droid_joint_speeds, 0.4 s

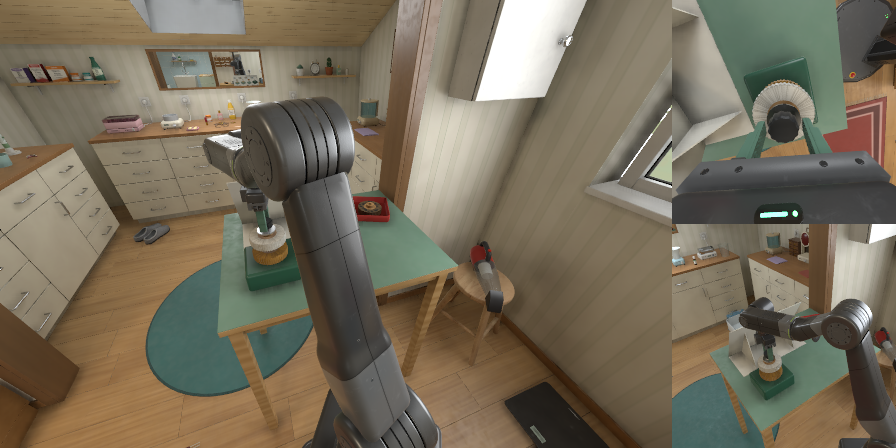R joints -57 33 64 0 83 -60, 412 420 204, 0 0 -100, -90 -44 0, 52. Torso joints 394. Base. Camera -86 31 613, 78 26 -57, 32 -95 0

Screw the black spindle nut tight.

[0.00, 0.00, 0.00, -0.01, 0.00, -2.05, 0.53, 0.000, 0.000, 0.000, 0.000]
